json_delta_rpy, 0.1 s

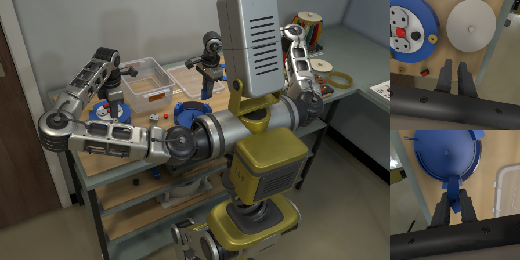R 407 -71 957, 0 -1 -100, 99 13 0, 17. L 372 311 982, 0 0 -100, -100 -2 0, 12. Base. Camera -514 495 1705, 65 -37 -66, -44 -89 7

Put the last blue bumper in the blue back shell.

{"right": {"position": {"x": -17.4, "y": 21.0, "z": 0.6}, "rotation": {"roll": 0.0, "pitch": 0.2, "yaw": -7.7}, "grip": 0.00}}
